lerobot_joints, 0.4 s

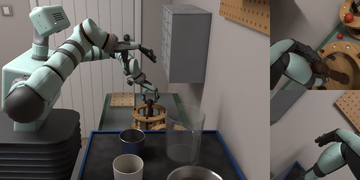R joints 91 92 -34 124 103 -87 77, 496 -236 444, 42 8 -90, 89 17 43, 81, tips 13 -10 103, 18 89 104, 3 90 105. L joints 90 53 -71 111 81 -94 107, 554 91 154, 0 0 -100, -100 4 0, 28, tips 12 -16 105, 20 -56 106, 5 -57 106. Torso joints 180. Base. Camera 484 -1071 710, -1 92 -39, 100 1 0
{"right_j1.pos": 91.1, "right_j2.pos": 92.3, "right_j3.pos": -33.5, "right_j4.pos": 123.9, "right_j5.pos": 103.2, "right_j6.pos": -87.2, "right_j7.pos": 76.6, "right_grip.pos": 100, "right_thumb_x.pos": 12.6, "right_thumb_y.pos": -10.4, "right_thumb_z.pos": 103.3, "right_index_x.pos": 17.8, "right_index_y.pos": 89.0, "right_index_z.pos": 104.3, "right_middle_x.pos": 3.4, "right_middle_y.pos": 89.7, "right_middle_z.pos": 105.3, "left_j1.pos": 90.0, "left_j2.pos": 53.3, "left_j3.pos": -71.3, "left_j4.pos": 111.1, "left_j5.pos": 81.3, "left_j6.pos": -94.4, "left_j7.pos": 107.1, "left_grip.pos": 35, "left_thumb_x.pos": 12.5, "left_thumb_y.pos": -15.9, "left_thumb_z.pos": 104.5, "left_index_x.pos": 20.2, "left_index_y.pos": -56.0, "left_index_z.pos": 105.6, "left_middle_x.pos": 5.4, "left_middle_y.pos": -57.3, "left_middle_z.pos": 105.5, "t1.pos": 180.2, "forward.pos": 0.0, "left.pos": 0.0, "turn_left.pos": 0.0}

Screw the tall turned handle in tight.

{"right_j1.pos": 91.0, "right_j2.pos": 92.4, "right_j3.pos": -33.5, "right_j4.pos": 123.8, "right_j5.pos": 103.2, "right_j6.pos": -87.1, "right_j7.pos": 76.5, "right_grip.pos": 100, "right_thumb_x.pos": 12.6, "right_thumb_y.pos": -10.3, "right_thumb_z.pos": 103.3, "right_index_x.pos": 17.8, "right_index_y.pos": 89.0, "right_index_z.pos": 104.3, "right_middle_x.pos": 3.4, "right_middle_y.pos": 89.6, "right_middle_z.pos": 105.3, "left_j1.pos": 82.0, "left_j2.pos": 58.1, "left_j3.pos": -62.6, "left_j4.pos": 105.2, "left_j5.pos": 91.9, "left_j6.pos": -68.1, "left_j7.pos": 41.8, "left_grip.pos": 11, "left_thumb_x.pos": 14.3, "left_thumb_y.pos": -38.7, "left_thumb_z.pos": 99.2, "left_index_x.pos": 18.9, "left_index_y.pos": -47.4, "left_index_z.pos": 102.3, "left_middle_x.pos": 4.4, "left_middle_y.pos": -47.4, "left_middle_z.pos": 101.9, "t1.pos": 180.2, "forward.pos": -0.1, "left.pos": -0.1, "turn_left.pos": 0.0}
